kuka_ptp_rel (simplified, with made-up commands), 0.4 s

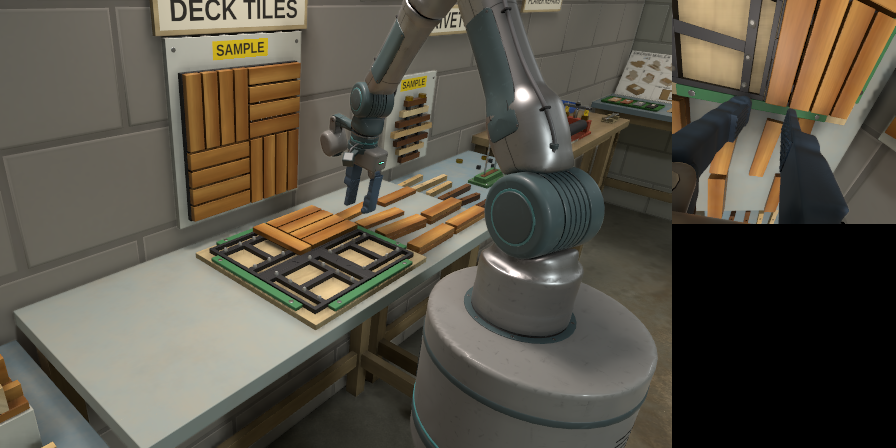R joints 21 30 113 6 30 67, 526 -175 91, 13 0 -99, 99 -4 13, 41. Torso joints 196. Base. Camera -194 740 582, 58 -69 -43, -75 -66 5

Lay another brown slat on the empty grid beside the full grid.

PTP_REL {A1 8.27, A2 3.56, A3 -4.55, A4 6.32, A5 -2.70, A6 -11.67}
